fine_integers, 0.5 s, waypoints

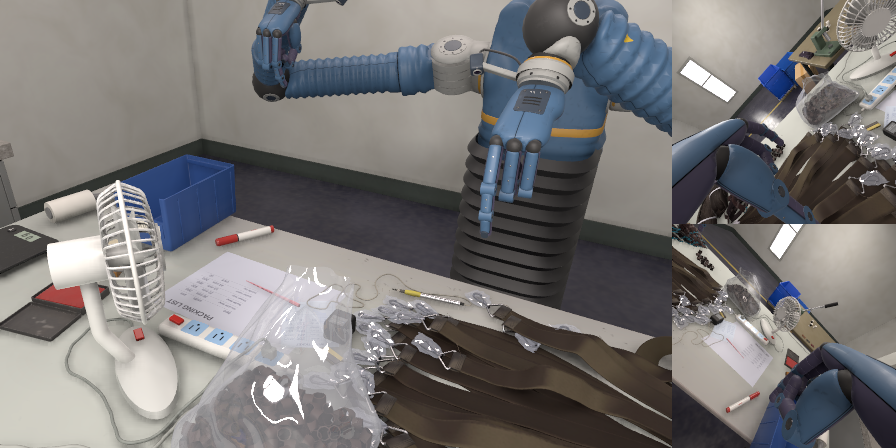R 582 -449 1088, 1 0 -100, 100 0 1, 0, tips 22 47 90, 15 42 142, 6 35 80, -9 31 71. L 836 54 1027, 0 0 -100, -100 2 0, 81, tips 15 25 140, 15 -108 142, 6 -34 81, -8 -31 71. Camera 1455 145 1300, -78 -42 -46, -48 88 2
58209,-44892,108844,22195,22190,142,0,2173,4713,9013,1538,4219,14192,635,3452,8030,-890,3099,7113,83590,5425,102746,-21952,22440,68,8057,1524,2469,13955,1532,-10785,14218,627,-3392,8070,-847,-3116,7052

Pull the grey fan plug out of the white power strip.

67949,-41477,105060,21562,21833,1887,0,2166,4704,9002,1523,4226,14190,612,3441,8093,-892,3100,7103,86356,-160,100376,-18336,24943,414,5172,1526,426,14218,1537,-8751,14215,626,-3391,8056,-844,-3117,7040
